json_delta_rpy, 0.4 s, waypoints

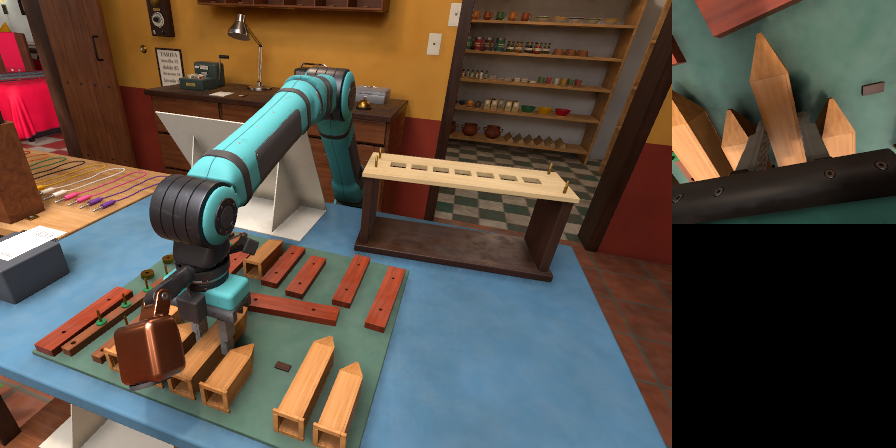R 940 -236 816, 0 0 -100, 29 96 0, 33. Base. Camera 1351 -55 1248, -88 -1 -47, -3 100 4

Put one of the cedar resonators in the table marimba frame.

{"arm": {"position": {"x": -0.1, "y": 0.7, "z": 21.4}, "rotation": {"roll": 0.1, "pitch": 0.1, "yaw": 0.0}, "grip": 0.25}}
